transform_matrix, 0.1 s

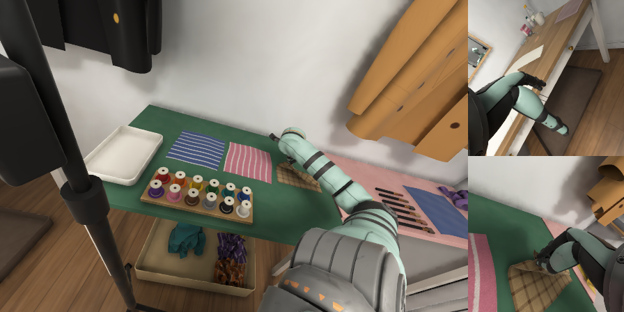R 257 -750 62, 2 -24 -97, -35 -91 21, 0, tips 12 30 103, 18 39 104, 3 37 105. L 666 220 168, 0 0 -100, -99 -16 0, 81, tips 13 10 103, 18 -89 104, 3 -89 105. Base. Head -55 30. Camera 211 -75 499, 31 -71 -63, -78 -57 26
right matrix: 0.938 -0.347 0.019 0.257 -0.333 -0.913 -0.235 -0.750 0.099 0.214 -0.972 0.062; gripper: 0.000; thumb: 0.012 0.030 0.103; index: 0.018 0.039 0.104; middle: 0.003 0.037 0.105
left matrix: 0.162 -0.987 -0.002 0.666 -0.987 -0.162 -0.002 0.220 0.002 0.002 -1.000 0.168; gripper: 0.081; thumb: 0.013 0.010 0.103; index: 0.018 -0.089 0.104; middle: 0.003 -0.089 0.105
base: 0.000 0.000 0.000
head: -0.961 0.522

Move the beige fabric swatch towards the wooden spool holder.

right matrix: 0.938 -0.346 0.016 0.256 -0.327 -0.900 -0.288 -0.733 0.114 0.265 -0.957 0.063; thumb: 0.016 0.057 0.090; index: 0.015 0.022 0.095; middle: 0.005 0.028 0.099
